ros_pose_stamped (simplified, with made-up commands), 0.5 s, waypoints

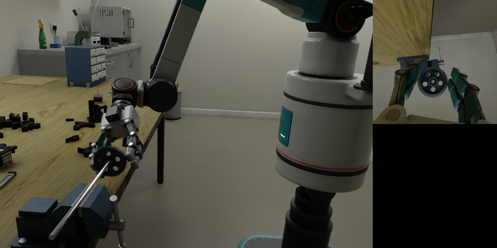R 602 398 77, -14 90 -41, -94 1 34, 70. Camera 415 1008 362, 5 -95 -30, -100 -7 4
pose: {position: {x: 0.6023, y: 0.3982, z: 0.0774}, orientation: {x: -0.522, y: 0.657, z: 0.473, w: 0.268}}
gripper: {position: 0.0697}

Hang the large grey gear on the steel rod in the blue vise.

pose: {position: {x: 0.6022, y: 0.4236, z: 0.0782}, orientation: {x: -0.522, y: 0.654, z: 0.474, w: 0.273}}
gripper: {position: 0.0609}
